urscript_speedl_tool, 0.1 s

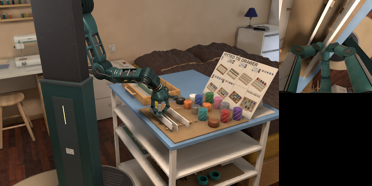R 88 667 1264, 0 100 0, -91 0 -42, 0, tips 0 -12 152, 5 3 151, -5 3 150. Base. Camera 724, -1 39 92, 100 3 0

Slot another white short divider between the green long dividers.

speedl(in_tool([-0.056, -0.018, -0.211, 0.02, 0.02, -0.18]), a=5)
rq_move(195)
set_thumb([0.000, 0.000, 0.000])
set_index([0.000, 0.000, 0.000])
set_middle([0.000, 0.000, 0.000])
set_base([0.000, 0.000, 0.00])
